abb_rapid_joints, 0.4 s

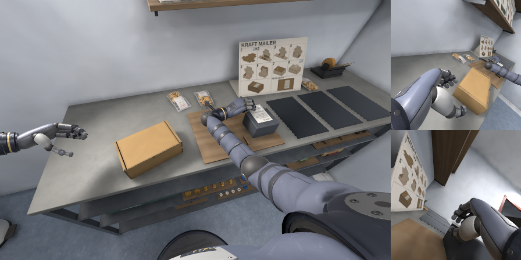R joints 37 8 -22 51 -77 -99 95, 609 -430 906, 5 -87 -49, 3 -49 87, 16, tips 15 31 125, 21 63 125, 4 61 126, -13 63 122, -28 65 110. L joints 99 66 -126 81 -6 53 143, 523 290 990, -33 -75 -57, -92 40 0, 63, tips 15 -8 125, 21 -86 125, 4 -85 125, -12 -86 122, -28 -88 109. Torso joints 714. Base. Head -16 50. Camera 124 -20 1421, 62 -17 -77, -27 -96 0
T_ROB_R: MoveAbsJ [36.7,8.4,-22.4,51.1,-76.8,-99.1,95.0], vmax, fine, tool0;
T_ROB_R: g_MoveTo 15.9;
T_ROB_R: Set_thumb [14.9,31.0,124.5];
T_ROB_R: Set_index [20.9,62.7,125.4];
T_ROB_R: Set_middle [4.1,61.3,125.8];
T_ROB_R: Set_ring [-12.8,62.7,121.8];
T_ROB_R: Set_little [-27.7,64.9,109.7];
T_ROB_L: MoveAbsJ [99.3,66.3,-126.3,81.0,-6.3,52.6,143.2], vmax, fine, tool0;
T_ROB_L: g_MoveTo 62.8;
T_ROB_L: Set_thumb [15.1,-7.7,124.5];
T_ROB_L: Set_index [21.2,-85.6,124.9];
T_ROB_L: Set_middle [4.0,-85.3,125.4];
T_ROB_L: Set_ring [-12.1,-85.6,121.8];
T_ROB_L: Set_little [-27.7,-88.2,108.9];
Set_torso [713.9];
Set_base [0.0,0.0,0.0];
Set_head [-15.6,50.1];

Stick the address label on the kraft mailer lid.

T_ROB_R: g_MoveTo 0.0;
T_ROB_R: Set_thumb [14.9,39.4,124.6];
T_ROB_R: Set_index [20.9,54.3,125.5];
T_ROB_R: Set_middle [4.1,51.3,125.9];
T_ROB_R: Set_ring [-12.8,53.1,121.8];
T_ROB_R: Set_little [-27.6,54.9,109.4];
T_ROB_L: g_MoveTo 62.4;
T_ROB_L: Set_middle [4.0,-85.4,125.4];
T_ROB_L: Set_ring [-12.1,-85.4,121.8];
T_ROB_L: Set_little [-27.8,-87.6,108.8];
Set_base [-0.1,0.0,0.0];
Set_head [-15.5,50.2];
